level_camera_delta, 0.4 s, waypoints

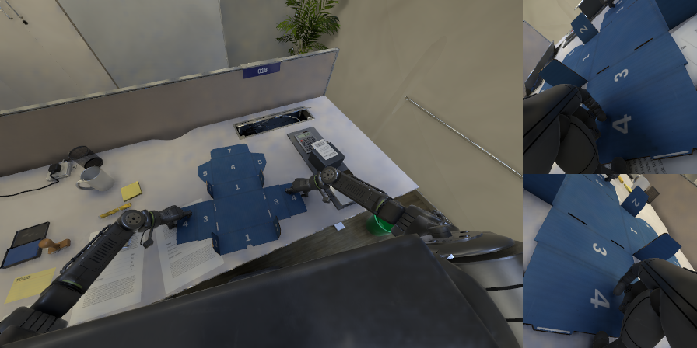R 156 718 360, -9 100 2, -98 -9 17, 30, tips 12 10 91, 13 68 91, 5 37 62, -8 34 56, -17 33 50. L -328 718 239, 7 100 6, -78 9 -62, 30, tips 12 -10 91, 13 -68 91, 5 -36 62, -8 -34 55, -18 -33 50. Base. Camera 1458, 0 83 55, 100 0 0

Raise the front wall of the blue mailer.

R494484499500500498498t503502499i500500501m500500500r500500500l499500501 L506483502498500501499t503498499i500500500m500500500r500500500l501500500 B500500500
